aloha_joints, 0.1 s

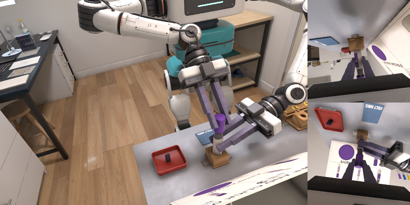R joints 101 39 -111 115 44 -60 83, 580 -123 168, 70 12 -70, -17 99 -1, 29. L joints 84 10 -130 63 -133 -30 -136, 578 -126 81, 21 -92 -33, 97 22 0, 27. Torso joints 319. Base. Camera 947 -297 540, -81 1 -59, 12 98 -14
[1.471, 0.176, -2.265, 1.105, -2.319, -0.532, -2.366, 0.21, 1.760, 0.689, -1.940, 2.002, 0.774, -1.050, 1.452, 0.23, 0.319, 0.000, 0.000, 0.000]

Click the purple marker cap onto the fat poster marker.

[1.471, 0.176, -2.265, 1.105, -2.319, -0.532, -2.366, 0.00, 1.746, 0.687, -1.942, 1.997, 0.758, -1.046, 1.457, 0.00, 0.319, 0.000, 0.000, 0.000]
